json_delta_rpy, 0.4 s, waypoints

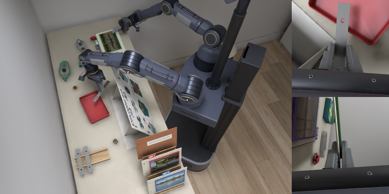R 715 -124 87, 40 91 -8, -17 15 97, 5. L 550 313 95, -33 15 -93, 91 -20 -36, 21. Base. Camera -51 975 1394, 22 -47 -85, -90 -43 0

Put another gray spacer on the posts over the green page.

{"right": {"position": {"x": 0.1, "y": -0.3, "z": 0.0}, "grip": 0.00}, "left": {"position": {"x": 17.3, "y": -155.4, "z": -6.1}, "rotation": {"roll": 0.9, "pitch": -12.0, "yaw": -19.3}, "grip": 0.00}}
